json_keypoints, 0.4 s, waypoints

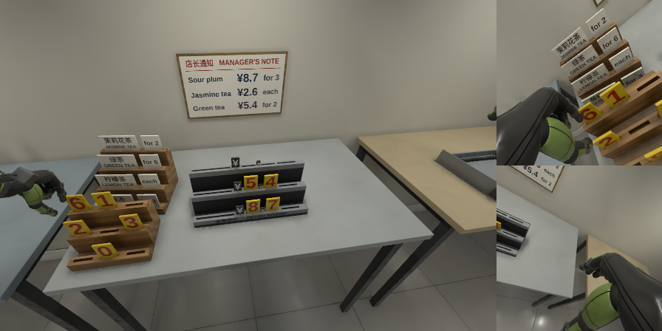R 411 -336 474, 0 0 -100, 100 0 0, 96, tips 15 -12 123, 21 106 124, 4 106 125, -13 107 122, -28 104 102. L 383 547 210, 6 1 -100, -95 -30 -6, 16, tips 15 -25 124, 15 -68 126, 6 -43 74, -10 -40 66, -22 -39 60. Base. Head 9 37. Camera 107 14 604, 79 12 -61, 15 -99 0
{"right": {"points": [411.2, -335.8, 594.3, 353.0, -335.6, 474.4, 469.0, -335.8, 474.3], "thumb": [14.9, -12.0, 123.1], "index": [21.1, 105.6, 124.2], "middle": [3.9, 106.3, 125.3], "ring": [-12.5, 106.7, 121.6], "little": [-28.2, 104.4, 102.2]}, "left": {"points": [375.7, 545.8, 330.0, 366.0, 542.1, 209.1, 400.0, 552.7, 211.3], "thumb": [15.4, -25.3, 124.4], "index": [15.3, -68.5, 125.9], "middle": [5.9, -43.5, 73.7], "ring": [-9.5, -40.0, 66.1], "little": [-21.5, -39.1, 59.8]}, "base": [0.0, 0.0, 0.000], "head": [0.150, 0.651]}

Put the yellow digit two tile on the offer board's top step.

{"right": {"points": [411.4, -336.0, 594.3, 353.2, -335.8, 474.4, 469.2, -335.9, 474.2]}, "left": {"points": [376.4, 544.2, 325.7, 369.0, 541.2, 205.0, 398.4, 550.3, 206.9], "thumb": [15.4, -28.8, 124.4], "index": [15.3, -63.0, 125.4], "middle": [5.8, -43.2, 73.6], "ring": [-9.6, -40.3, 65.4], "little": [-21.0, -39.2, 59.0]}, "base": [0.0, 0.2, 0.000]}
